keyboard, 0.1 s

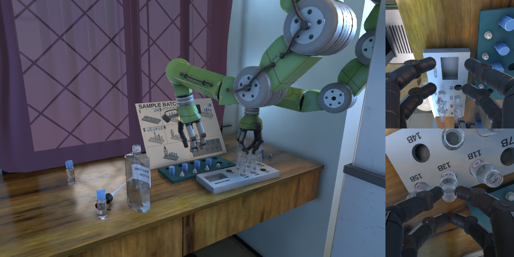R 241 362 1047, -1 100 -1, -99 -1 -16, 12, tips 18 -15 146, 18 14 147, -18 7 143, -18 -7 143. L 6 286 875, 19 98 9, -43 0 90, 34, tips 18 25 147, 18 -25 147, -18 -25 146, -18 25 146. Base. Camera 1206, 0 25 97, 100 -1 0

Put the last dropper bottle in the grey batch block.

R> x12 thumb 0 -3 2 index 0 5 3 middle 0 1 0 ring 0 -1 0 L> x1
